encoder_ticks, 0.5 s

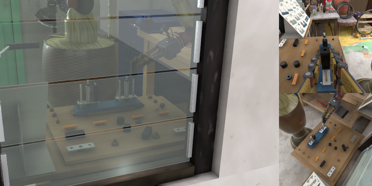R joints -36 32 30 88 -44 86 -22, 483 89 191, -7 -91 -41, -100 8 0, 20. Torso joints 259. Base. Camera 1772 -566 596, -83 43 -34, 45 89 2
1642,2410,2394,3050,1544,3024,1797,20,259,0,0,2048

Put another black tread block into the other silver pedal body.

1641,2419,2397,3045,1539,3017,1801,0,259,0,0,2048
